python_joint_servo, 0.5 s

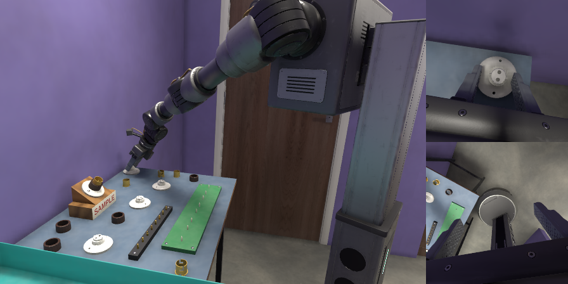R joints 150 25 -138 117 -52 41 -172, 453 -238 485, 0 0 -100, -26 -97 0, 110. L joints 61 -4 -73 11 -28 -36 105, 754 204 31, 49 26 -83, 45 -89 -1, 47. Torso joints 860. Camera -242 795 453, 64 -72 -26, -74 -68 4
right.servo_j([2.624, 0.431, -2.405, 2.036, -0.913, 0.708, -3.009])
right.gripper.move(0.110)
left.servo_j([1.067, -0.065, -1.283, 0.196, -0.487, -0.631, 1.827])
left.gripper.move(0.047)
torso.move(0.860)

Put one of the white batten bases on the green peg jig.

right.servo_j([2.626, 0.432, -2.405, 2.037, -0.914, 0.710, -3.011])
left.servo_j([1.073, -0.045, -1.296, 0.245, -0.518, -0.648, 1.863])
left.gripper.move(0.000)
torso.move(0.859)
